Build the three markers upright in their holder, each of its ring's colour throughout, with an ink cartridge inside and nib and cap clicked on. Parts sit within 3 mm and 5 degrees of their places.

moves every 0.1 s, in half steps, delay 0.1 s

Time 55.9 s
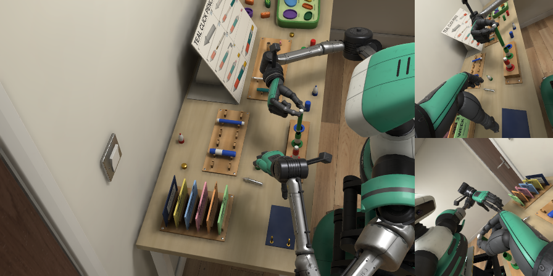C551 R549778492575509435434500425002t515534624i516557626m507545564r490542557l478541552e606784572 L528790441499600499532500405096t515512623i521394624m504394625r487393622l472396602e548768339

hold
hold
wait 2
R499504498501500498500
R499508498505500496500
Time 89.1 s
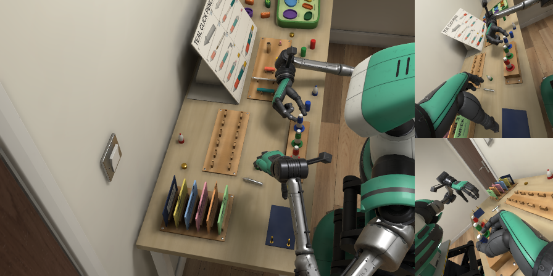C551 R552801508558526423420501440011t515528625i515566626m506542572r490541563l478540558e624809559 L528790441499600499532500405096t515512623i522395624m505394625r488416622l473407607e548768339

Lr502516459l505528453
Lr501502485l501504471
Rm500501501r500499501 Lr500500498l500499491
Rm500501501 Lt500498501i500506501m500503500r500500497l500499497
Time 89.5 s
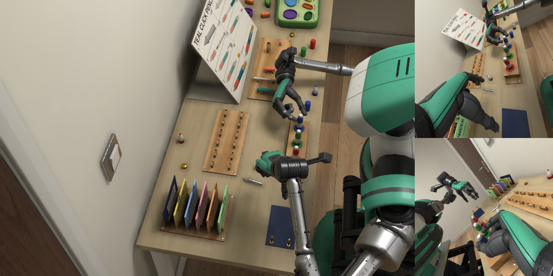C551 R552801508558526423420501440012t515528625i515567626m506543573r490541565l479540559e624809559 L528790441499600499532500405096t515512623i524395624m506394625r490460569l479461563e548768339

R500494500 L499500504500502500500t500492501i500511501m500508500r500499497l500500498
R502486499 L497500511500504500500t500489501i500514501m500512500
R502474501 L496502514500504500500t500488501i500512500m500512500
R505464505 L496502514501504502500t500488500i500511500m500512500
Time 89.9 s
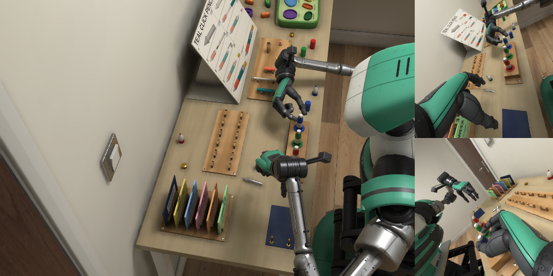C551 R552799508558526423420501440012t515528625i515567626m506543574r490540566l479540559e624809559 L528790442499600499531499405087t515505624i524406626m506401625r490460567l479461560e547768340

R515452515 L493502519501506502500t500488500i500511500m500512500
R525446524e515480515 L492504525500508500500t500488500i500511500m500512500
R538448537e524480512 L490506532500510500500t500488500i500511500m500512500
R546452545e530486504 L489508534500512500500t500489500i500507500m500512500
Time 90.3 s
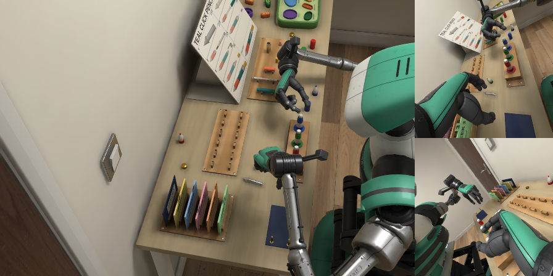C551 R554791511558526423420501440012t515528625i515566626m506543574r490540566l479540559e625806561 L526791446499600499527500404058t515491624i524420626m506416625r490460566l479461560e543770344

R547462549e531494498 L488508537500512500500t500490500i500506500m500505500
R544474544e526498495 L488510539502514499500t500497500m500505500
R533486534 L489514541502514501500t500497500
R523492523 L487514543501514502500t500497499i500503499m500503499r500500499
